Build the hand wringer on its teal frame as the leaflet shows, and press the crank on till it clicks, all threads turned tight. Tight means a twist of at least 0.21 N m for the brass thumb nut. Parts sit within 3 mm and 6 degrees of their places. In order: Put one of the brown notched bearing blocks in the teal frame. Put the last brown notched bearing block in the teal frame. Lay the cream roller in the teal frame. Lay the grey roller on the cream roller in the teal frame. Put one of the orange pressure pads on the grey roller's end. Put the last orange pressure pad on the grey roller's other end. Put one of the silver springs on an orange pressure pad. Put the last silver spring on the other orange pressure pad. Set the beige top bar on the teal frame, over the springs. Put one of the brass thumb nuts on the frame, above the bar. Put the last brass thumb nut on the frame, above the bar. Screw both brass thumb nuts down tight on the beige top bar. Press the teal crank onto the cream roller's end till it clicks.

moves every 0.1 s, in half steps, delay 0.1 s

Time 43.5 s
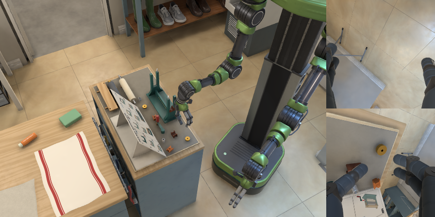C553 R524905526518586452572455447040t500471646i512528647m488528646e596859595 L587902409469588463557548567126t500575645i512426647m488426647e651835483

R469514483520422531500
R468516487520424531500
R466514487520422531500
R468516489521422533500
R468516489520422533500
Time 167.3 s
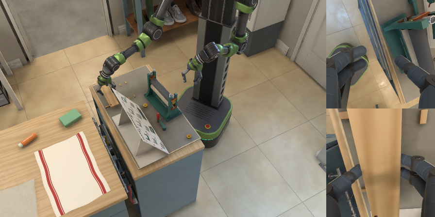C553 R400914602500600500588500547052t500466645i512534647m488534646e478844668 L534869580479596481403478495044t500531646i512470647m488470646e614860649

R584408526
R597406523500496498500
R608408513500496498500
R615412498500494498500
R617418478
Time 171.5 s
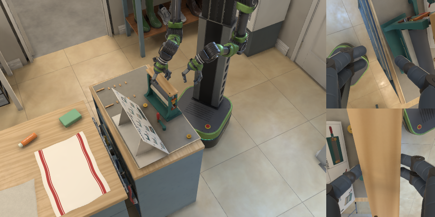C553 R491870583501600502582498557052t500466645i512534647m488534646e514853668 L535869580479596481403478495044t500531646i512470647m488470646e614860648

R501526504t500520495i500483496m500483496
R501520504t500507499i500494499m500494499
Rt500499500i500501500m500501500
Rt500498500i500502500m500502500
Rt500497500i500503500m500503500
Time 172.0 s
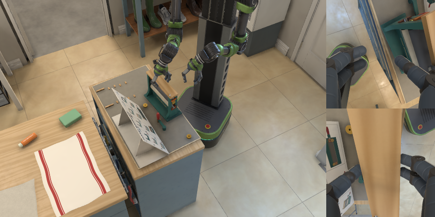C553 R491875583501600502582498557054t500464645i512536647m488535646e514854670 L535869580479596481403478495044t500531646i512470647m488470646e614860648

Rt500497500i500504500m500504500
Rt500492500i500507500m500507500
hold
Rt500495501
hold
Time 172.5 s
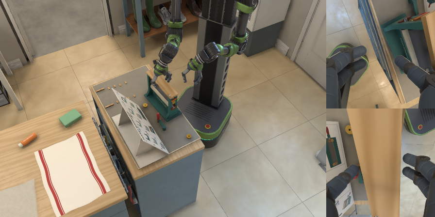C553 R491875583501600502582498557070t500456645i512543647m488543646e514854670 L535869580479596481403478495044t500531646i512470647m488470646e614860648

R502496502 L500500498
R502482502 L502512480502496498500
R505466503498498500500t500504500i500496500m500496500 L501528457505492497500
R520454512498494500500t500512500i500488500m500488500 L501546427508486493500
R538454523496490501500t500512500i500488500m500488500 L502560406510482492500
R560466535496486501500t500501500i500499500m500499500 L501570392510478490500
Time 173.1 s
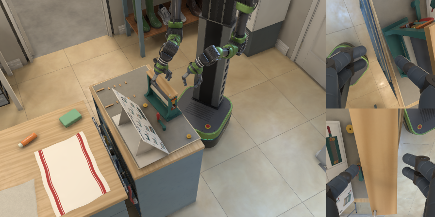C553 R492871583502600501582498558063t500459646i512540647m488539646e514854669 L535873574481597483403479490044t500531646i512470647m488470646e611860646

R576480545494482501500t500508498i500494499m500494499 L500574385512478490500
R578492545494480499500t500504500i500496500m500497500 L498576385513476488500
R569502541494482499500t500508498i500494499m500494499 L494578384513476488500
R545504528t500517495i500486497m500486497 L490580385511476488500
Rt500504500i500497500m500497500 L488580385511478488500
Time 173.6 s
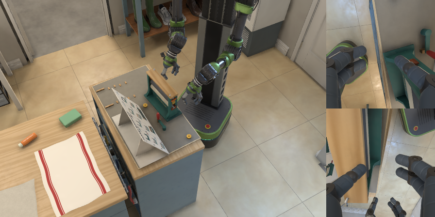C553 R506866591501600497574501567044t500469645i512530646m488531646e518857678 L534888551491599490404488474044t500531646i512470647m488470646e602858631

R509500506t500495502i500503501m500503501 L487580389511478488500
L488580393511478488500
L490576402510480490500
L490570414508480490500
Rt500499500 L492558431506484491500
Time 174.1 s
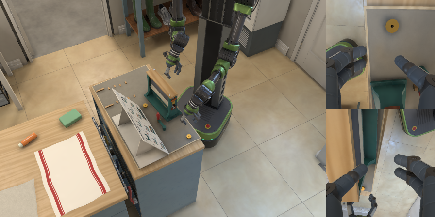C553 R509867592502600496573501568042t500470645i512529646m488529646e519857680 L532906527500600499409500458044t500531646i512470647m488470646e591850611

L494544450503488495500
L498526471501492496500
hold
L500502498
hold
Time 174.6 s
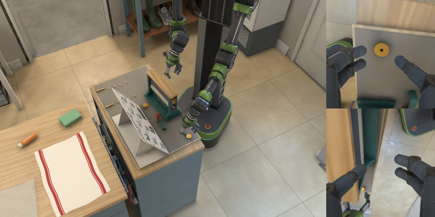C553 R509867592502600496573501568043t500469645i512530646m488530646e519857680 L531915517505600503413506451044t500531646i512470647m488470646e586842599

hold
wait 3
R499500504 L498498502
hold
hold
hold
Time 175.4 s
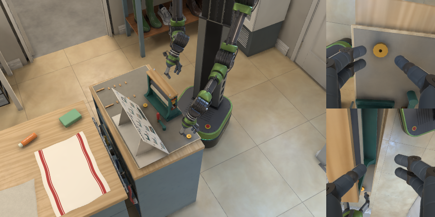C553 R509867592502600496573501568043t500469645i512530646m488530646e519857680 L531915517505600502413505451044t500531646i512470647m488470646e585842599

hold
L499510504
L499524504
L499538504
L500544502
L502540502
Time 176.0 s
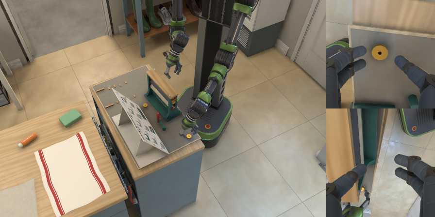C553 R509867592502600496573501568043t500469645i512530646m488530646e519857680 L531919517505600502413505451044t500531646i512470647m488470646e585841598

L502534502t500496500i500504500m500504500
Lt500495500i500505500
Lt500495500i500505500m500504500
Lt500495500i500505500m500504500
L501500504502500500500t500495500i500505500m500504500
